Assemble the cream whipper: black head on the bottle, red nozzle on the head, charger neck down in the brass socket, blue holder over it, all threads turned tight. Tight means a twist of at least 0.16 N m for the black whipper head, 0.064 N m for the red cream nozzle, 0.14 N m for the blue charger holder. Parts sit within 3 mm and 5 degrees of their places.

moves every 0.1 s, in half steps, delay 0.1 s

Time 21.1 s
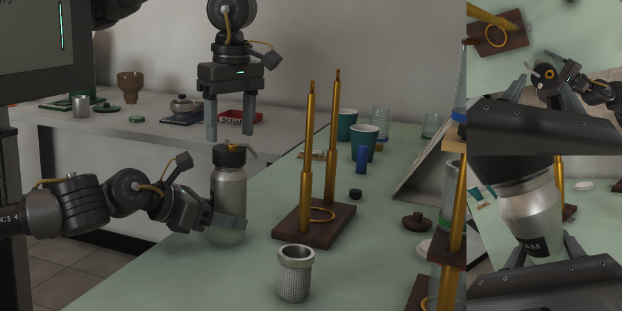C516 R504600494585534539542500409065e385593454 L500562492500600500435500424068e488478552

L500500500500388500500e500500500
L500500500500388500500e500500502
L500500500500386500500e498498500
L500500500500384500500e498498500
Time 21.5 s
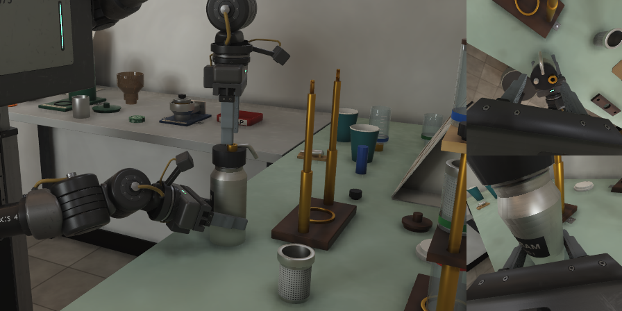C516 R504600494585534539542500409065e385593454 L500562492500600500510500401068e488478552

L500498500500386500500e500500500
L500504500500392500500e502506498
L500528500500416500500
L500548500500446500500
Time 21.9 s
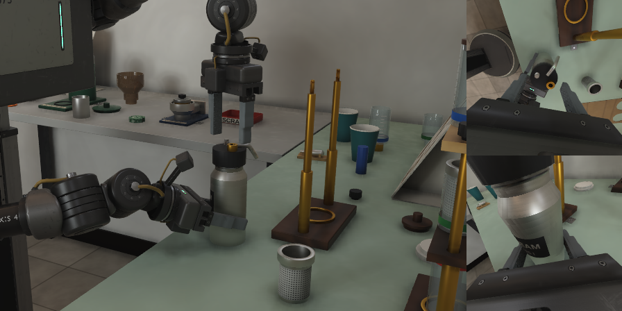C516 R504600494585534539542500409065e385593454 L500564492500600500575500433068e489480551

L500544500500474502500
L500526500500492500460
L500508500498500500460
L498502500500502500460
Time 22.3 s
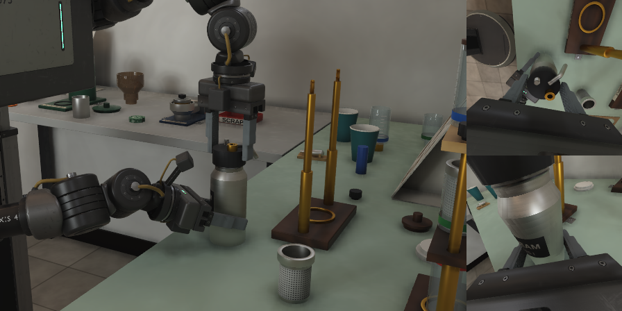C516 R504600494585534539542500409065e385593454 L500570492500600500582500442059e490484551

L500502500500500500490
L500502500500508500490
L500502500500544500490
L500502500500584500500
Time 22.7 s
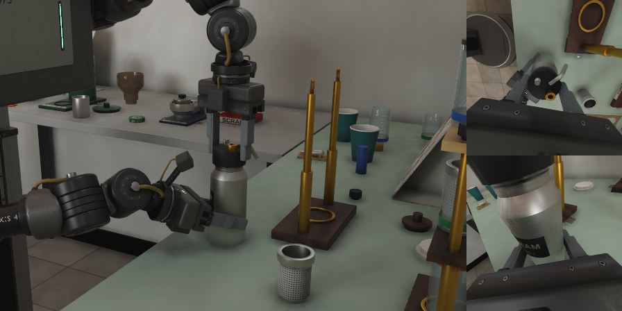C516 R504600494585534539542500409065e385593454 L500570492500600500574500433059e490484551

L500502500500604500500
L500502500500608500500e486472497
L500502500500608500500
L500502500500608500500
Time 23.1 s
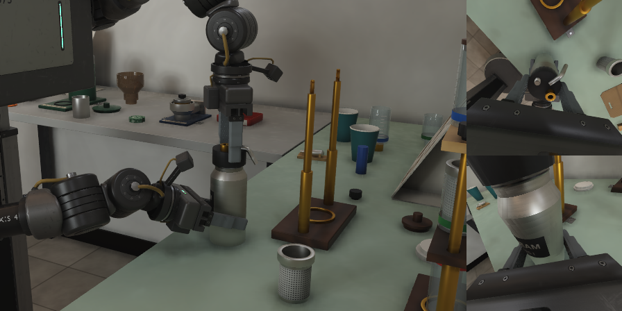C516 R504600494585534539542500409065e385593454 L500570492500600500507500400059e487479550

L500502500500608500500
L500502500500608498500e494492498
L500502500498608498500
L500502500500606500500e500500502
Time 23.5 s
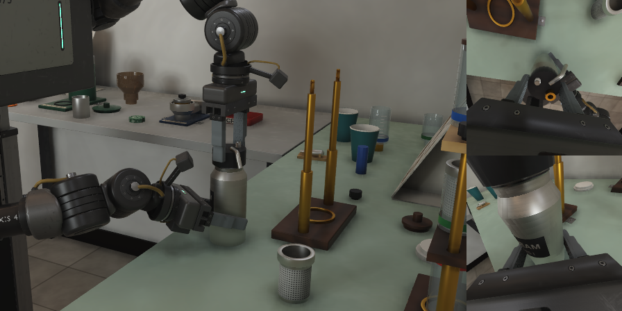C516 R504600494585534539542500409065e385593454 L500570492500600500434500425059e485476550

L500502500500606500500e502502500
L500502500500608500500e502502500
L500502500500608500500e502502502
L500502500500608500500e502504502
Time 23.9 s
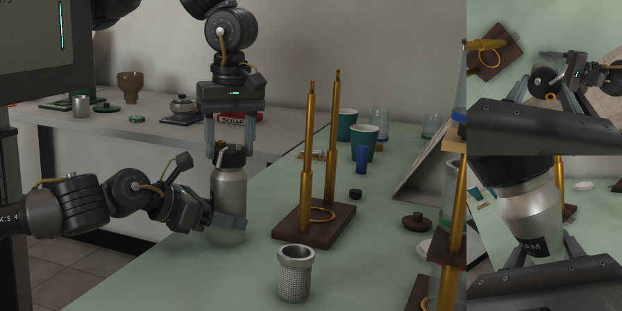C516 R504600494585534539542500409065e385593454 L500570492500600500400500492059e486476550

L500502500500608500500e502504500
L500502500500608500500e500500500
L500502500500608500500e502504500
L500502500500606500500
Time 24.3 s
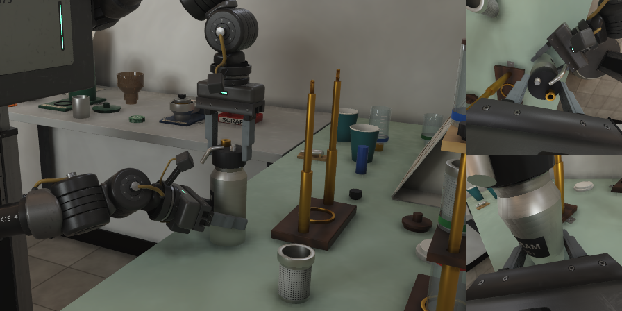C516 R504600494585534539542500409065e385593454 L500570492500600500431500572059e486476550

L502502500500606500500e498498500
L500502500500600500510
L502502500500564500500
L500502500500524500500
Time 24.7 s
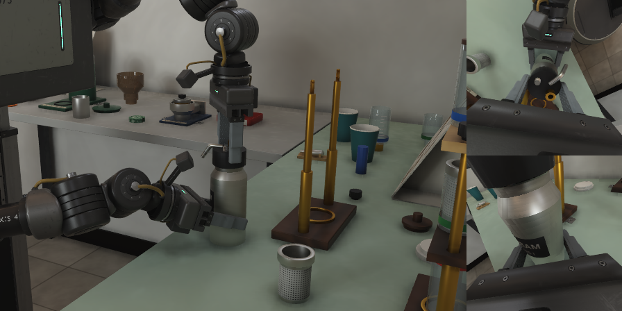C516 R504600494585534539542500409065e385593454 L500571492500600500481500598069e484475549

L500500500
hold
hold
hold
L502466500500490500500
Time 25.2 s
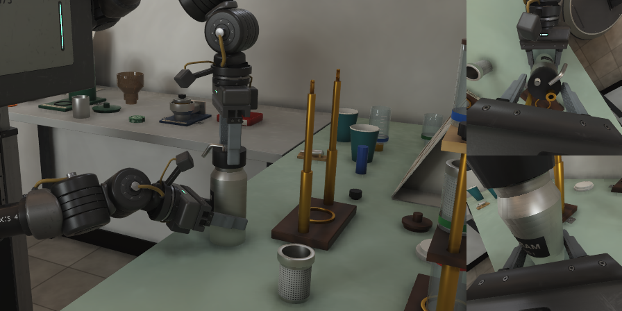C516 R504600494585534539542500409065e385593454 L500571492500600500481500598069e484475549

L502440502500476500500
L500450500500442500500
L498482500500410500500
L500500500500392500500
